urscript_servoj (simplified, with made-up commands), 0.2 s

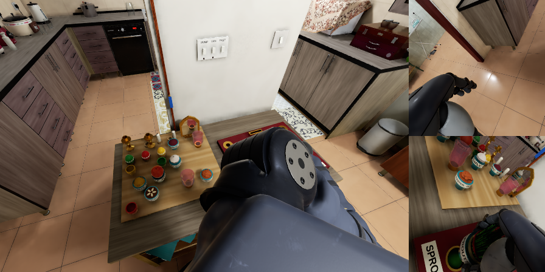R joints -52 2 68 111 81 -70 -66, 70 -509 86, 0 0 -100, 100 2 0, 51, tips 15 13 125, 21 79 125, 4 80 125, -12 74 122, -28 75 110. L joints 60 92 -67 141 52 -69 69, 399 340 297, 0 0 -100, -98 -20 0, 96, tips 15 12 123, 21 -106 124, 4 -106 125, -13 -107 122, -28 -104 102. Torso joints 815. Base. Head -61 47. Camera 88 -69 726, 33 -60 -73, -88 -48 0
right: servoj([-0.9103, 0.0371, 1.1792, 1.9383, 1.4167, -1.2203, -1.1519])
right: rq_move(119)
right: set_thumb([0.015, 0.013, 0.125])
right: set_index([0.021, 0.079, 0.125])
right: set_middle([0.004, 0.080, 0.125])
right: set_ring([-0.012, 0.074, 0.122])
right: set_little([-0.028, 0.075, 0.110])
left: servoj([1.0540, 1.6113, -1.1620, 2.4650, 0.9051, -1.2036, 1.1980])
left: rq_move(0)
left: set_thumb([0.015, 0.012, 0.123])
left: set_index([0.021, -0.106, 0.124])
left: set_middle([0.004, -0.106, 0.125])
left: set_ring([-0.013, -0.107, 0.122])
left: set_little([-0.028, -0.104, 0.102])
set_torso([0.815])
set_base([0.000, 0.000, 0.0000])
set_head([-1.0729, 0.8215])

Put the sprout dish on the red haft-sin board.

right: servoj([-0.9071, 0.0055, 1.1675, 1.9180, 1.4111, -1.1993, -1.1873])
right: rq_move(159)
right: set_thumb([0.016, 0.030, 0.122])
right: set_index([0.020, 0.070, 0.124])
right: set_middle([0.004, 0.073, 0.124])
right: set_little([-0.028, 0.076, 0.109])
left: servoj([1.0544, 1.6084, -1.1616, 2.4642, 0.9047, -1.2060, 1.1986])
set_base([0.000, 0.000, 0.0002])
